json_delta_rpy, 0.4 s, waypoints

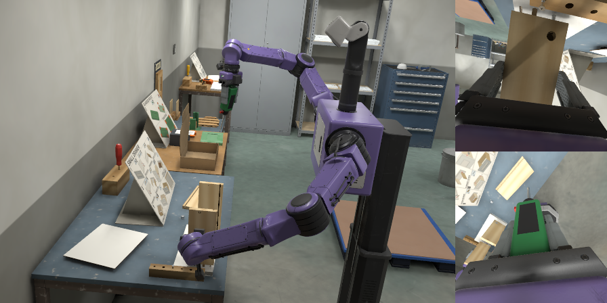R 480 -331 463, 0 0 -100, -64 -77 0, 46. L 497 259 123, 1 -91 -41, 100 2 -1, 90. Base. Camera 355 1509 878, 6 -94 -33, -99 -9 7

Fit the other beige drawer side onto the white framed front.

{"right": {"position": {"x": 0.4, "y": 0.6, "z": 1.2}, "rotation": {"roll": -0.1, "pitch": 0.0, "yaw": 0.0}, "grip": 0.38}, "left": {"position": {"x": 0.2, "y": 0.1, "z": -0.1}, "rotation": {"roll": 0.0, "pitch": -0.1, "yaw": 0.0}, "grip": 1.00}}
